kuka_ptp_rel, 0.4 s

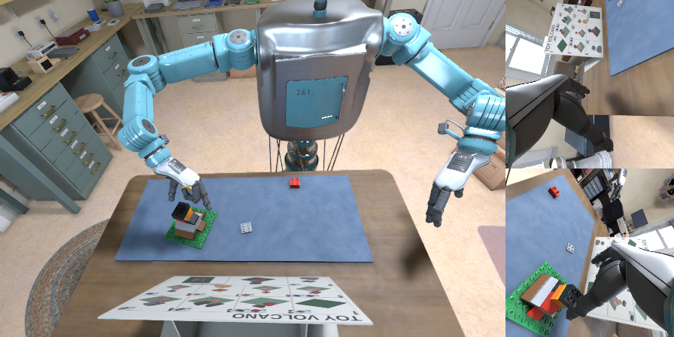R joints 77 81 -72 97 112 -55 -70, 496 -401 142, 27 -10 -96, 33 95 0, 71, tips 15 -12 123, 16 105 124, 6 44 74. L joints 55 47 -35 108 58 -75 -21, 561 241 156, 28 20 -94, -57 82 0, 96, tips 15 12 123, 21 -106 124, 4 -106 125. Torso joints 273. Base. Camera 884 -181 685, -68 -6 -73, 1 100 -9

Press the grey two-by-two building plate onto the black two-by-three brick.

R: PTP_REL {A1 2.18, A2 -1.33, A3 -2.02, A4 5.03, A5 -9.54, A6 3.01, A7 19.99}
R: GRIP(44.8)
R: SET_thumb({thumb_x 0.1, thumb_y 15.8, thumb_z -5.8})
R: SET_index({index_x 0.0, index_y -16.0, index_z -2.0})
L: PTP_REL {A1 -0.11, A2 -0.03, A3 -0.05, A4 -0.10, A5 -0.07, A6 0.13, A7 -0.06}
SET_torso({t1 0.9})
